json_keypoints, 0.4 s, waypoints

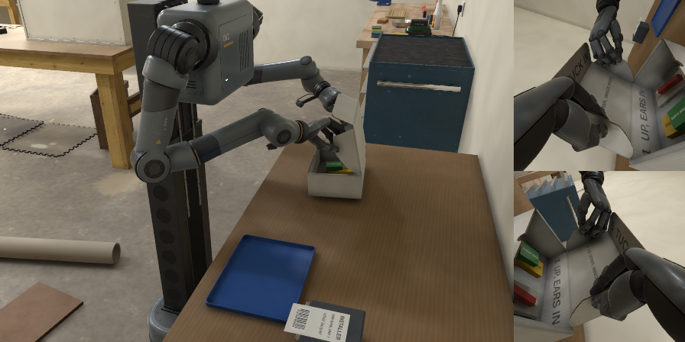R 410 68 169, 67 28 -69, 12 87 48, 0, tips 15 39 122, 24 50 123, 6 56 125, -14 64 123. L 394 273 171, 72 -16 -68, -28 83 -48, 0, tips 15 -38 121, 24 -50 123, 6 -55 125, -14 -61 122. Base. Camera 660 -1161 741, -34 82 -47, 93 37 -2
{"right": {"points": [330.1, 33.8, 251.6, 409.1, 59.3, 164.4, 411.5, 76.7, 174.0], "thumb": [14.6, 38.5, 121.9], "index": [23.7, 49.5, 123.0], "middle": [5.6, 56.0, 125.3], "ring": [-14.1, 63.9, 122.6]}, "left": {"points": [308.1, 291.8, 253.0, 391.2, 281.2, 166.4, 396.7, 264.6, 176.1], "thumb": [15.4, -38.5, 120.9], "index": [23.7, -49.7, 123.3], "middle": [5.6, -55.0, 124.7], "ring": [-13.8, -61.4, 121.8]}, "base": [0.0, 0.0, 0.000]}

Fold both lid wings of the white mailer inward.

{"right": {"points": [330.3, 34.5, 251.2, 411.8, 58.3, 165.8, 414.6, 75.5, 175.6], "thumb": [23.0, 65.7, 109.0], "index": [22.7, 36.9, 116.4], "middle": [5.6, 43.1, 117.3], "ring": [-12.9, 51.8, 118.1]}, "left": {"points": [307.9, 292.2, 251.0, 391.6, 282.2, 164.9, 397.3, 265.8, 174.7], "thumb": [22.2, -62.2, 110.3], "index": [22.6, -34.6, 115.3], "middle": [5.6, -44.1, 119.0], "ring": [-12.8, -50.0, 117.3]}}
